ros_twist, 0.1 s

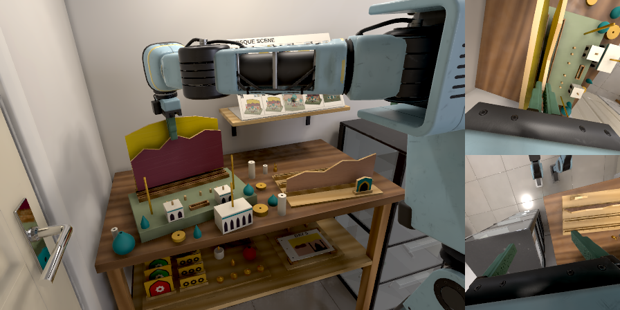R 341 -132 279, 0 0 -100, 0 100 0, 110. L 505 595 220, 2 -2 -100, -98 -17 -2, 6. Base. Camera -337 633 513, 88 -23 -41, -28 -96 -5

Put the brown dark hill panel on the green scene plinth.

right_twist: {linear: {x: 0.000, y: 0.000, z: 0.000}, angular: {x: 0.00, y: 0.00, z: 0.00}}
right_gripper: {position: 0.110}
left_twist: {linear: {x: -0.013, y: -0.013, z: -0.018}, angular: {x: 0.00, y: 0.00, z: 0.00}}
left_gripper: {position: 0.000}
cmd_vel: {linear: {x: 0.000, y: 0.000}, angular: {z: 0.00}}
